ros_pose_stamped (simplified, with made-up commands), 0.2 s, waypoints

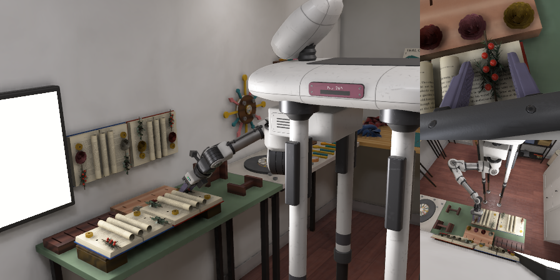R 745 -60 85, 70 0 -72, 0 -100 0, 45. Base. Camera -456 1153 723, 64 -73 -25, -76 -65 -5
pose: {position: {x: 0.7454, y: -0.0600, z: 0.0854}, orientation: {x: -0.926, y: 0.000, z: -0.376, w: 0.000}}
gripper: {position: 0.0447}
base: {forward: 0.0000, left: 0.0000, turn_left: 0.000}

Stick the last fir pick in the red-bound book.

pose: {position: {x: 0.7454, y: -0.0611, z: 0.0855}, orientation: {x: -0.927, y: 0.001, z: -0.375, w: 0.001}}
base: {forward: -0.0002, left: 0.0000, turn_left: 0.000}
